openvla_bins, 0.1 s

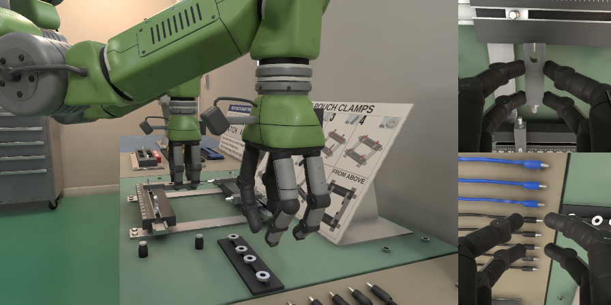R 56 84 355, -1 98 18, -41 -16 90, 20, tips 18 -18 146, 18 18 146, -18 18 147, -18 -18 147. L -100 64 680, -1 98 18, -34 -18 93, 14, tips 18 14 146, 18 -15 146, -18 -14 146, -18 15 146. Base. Camera 273, 1 -98 -18

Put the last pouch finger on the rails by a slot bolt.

128 128 128 128 128 128 40 128 128 128 128 128 128 128 128 128 128 128 128 127 129 123 128 128 128 0 128 128 128 128 128 128 128 128 128 128 128 128 128 128 128
